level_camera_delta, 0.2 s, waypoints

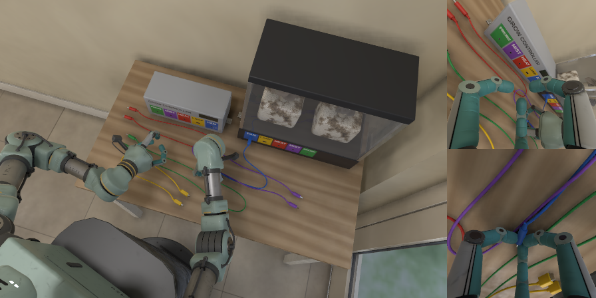R -12 1100 342, 0 100 0, -25 0 -97, 8, tips 0 -15 131, 7 7 131, -8 7 131. L -186 970 412, 42 47 78, 22 -88 41, 28, tips 0 22 133, 19 -11 132, -19 -11 133. Base. Camera 1101, 3 93 37, 100 -4 0

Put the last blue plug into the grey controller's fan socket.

R500497499500500500492t500508496i494494494m506495494 L500499500499500500501t500500500i499500500m500500500
